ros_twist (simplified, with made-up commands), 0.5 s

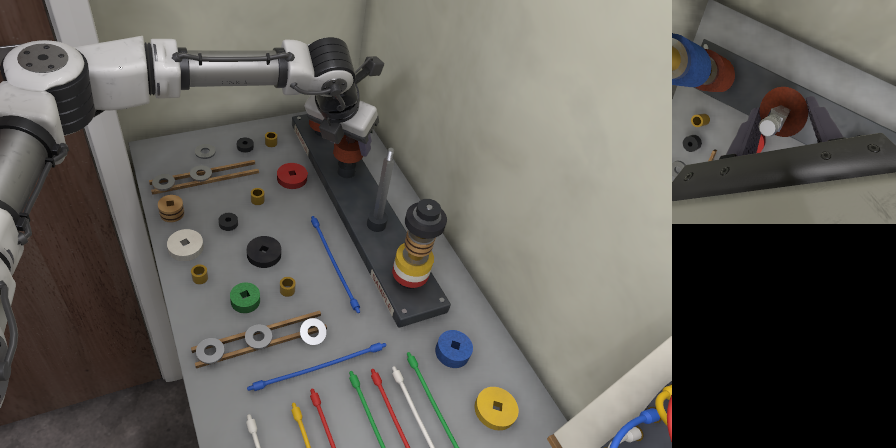R 926 54 900, 43 5 -90, 12 -99 0, 55. Base. Camera 250 -369 1555, 57 36 -74, 61 -79 8

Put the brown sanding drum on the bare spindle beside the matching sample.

twist: {linear: {x: 0.000, y: 0.000, z: -0.048}, angular: {x: 0.00, y: 0.01, z: 0.00}}
gripper: {position: 0.072}
cmd_vel: {linear: {x: 0.000, y: 0.000}, angular: {z: 0.000}}
